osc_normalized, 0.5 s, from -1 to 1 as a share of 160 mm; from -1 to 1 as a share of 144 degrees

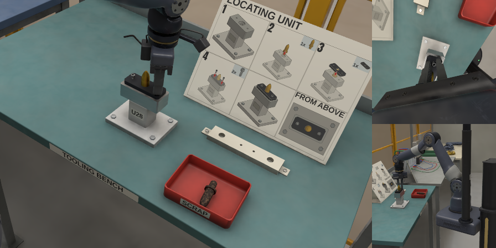R 571 40 138, 0 0 -100, -53 -85 0, 15. Base. Camera 127 -593 723, 49 56 -67, 82 -56 13

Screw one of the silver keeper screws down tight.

[-0.002, 0.001, 0.002, 0.001, -0.001, 0.141, 1.00, 0.000, 0.000, 0.000]
